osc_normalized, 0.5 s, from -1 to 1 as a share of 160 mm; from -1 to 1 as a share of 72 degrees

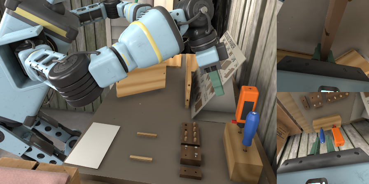R 578 -550 274, 37 -17 -91, 41 91 -1, 20. L 556 26 132, 1 0 -100, 98 21 1, 15. Base. Camera 263 -1046 551, 18 87 -46, 98 -20 0

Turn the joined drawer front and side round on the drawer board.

[-0.070, 0.309, -0.472, 0.020, 0.054, 0.013, 0.64, -0.038, 0.190, 0.002, -0.001, 0.003, 0.208, 1.00, 0.000, 0.000, 0.000]
